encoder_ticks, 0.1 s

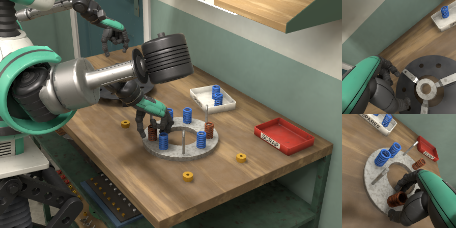R joints 124 39 -129 137 53 -77 121, 396 -118 41, -1 -1 -100, 96 -28 -1, 43, tips 15 18 124, 24 76 126, 6 75 125, -10 40 66, -21 39 60. L joints 53 72 -35 125 60 -80 45, 487 274 146, 1 0 -100, -100 -1 -1, 33, tips 15 -13 124, 15 -80 125, 6 -44 75, -10 -40 67, -22 -39 60. Torso joints 239. Base. Camera -251 -1190 796, 48 73 -48, 83 -55 0
3456,2495,583,3611,2655,1168,3420,43,15,18,124,24,76,126,6,75,125,-10,40,66,-21,39,60,2649,2867,1648,3466,2726,1140,2557,33,15,-13,124,15,-80,125,6,-44,75,-10,-40,67,-22,-39,60,239,0,0,2048

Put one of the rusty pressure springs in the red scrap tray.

3446,2490,579,3607,2644,1169,3427,34,15,22,124,24,69,126,6,70,125,-10,40,66,-21,39,60,2649,2867,1648,3466,2726,1140,2557,34,15,-13,124,15,-80,125,7,-44,74,-10,-41,66,-21,-39,60,239,0,0,2048
